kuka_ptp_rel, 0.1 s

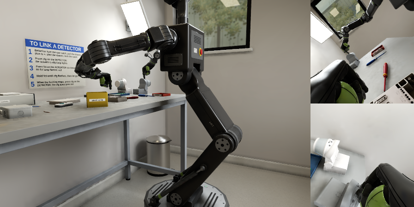R joints 67 74 -64 101 64 -62 53, 533 -395 992, 8 19 -98, 94 -33 1, 0, tips 21 44 81, 18 46 124, 6 43 74, -10 40 66, -22 38 60. L joints 64 55 -78 85 146 -65 -91, 443 157 930, -6 -51 -86, 9 86 -51, 0, tips 21 -44 80, 18 -45 123, 6 -44 74, -10 -41 66, -22 -39 60. Torso joints 427. Base. Camera -474 1201 988, 49 -86 -12, -87 -49 -1

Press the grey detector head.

R: PTP_REL {A1 0.43, A2 0.03, A3 0.29, A4 0.04, A5 0.38, A6 -0.61, A7 -0.26}
L: PTP_REL {A1 0.00, A2 0.04, A3 0.00, A4 0.07, A5 -0.01, A6 0.03, A7 0.01}
